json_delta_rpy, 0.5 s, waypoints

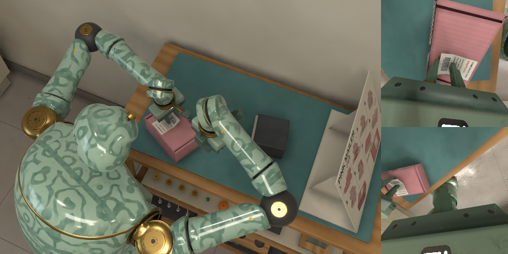R 420 -135 213, 0 0 -100, -10 -99 0, 0. L 466 70 96, 17 -2 -98, -98 12 -18, 27. Base. Camera -37 -482 1358, 36 33 -87, 69 -72 1

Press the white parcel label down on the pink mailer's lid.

{"right": {"position": {"x": 1.0, "y": -0.4, "z": -0.1}}, "left": {"position": {"x": 15.8, "y": -2.3, "z": -3.3}, "rotation": {"roll": 0.4, "pitch": 3.3, "yaw": 0.0}, "grip": 0.53}, "base": {"forward": 0.0, "left": -0.1, "turn_left": 0.0}}
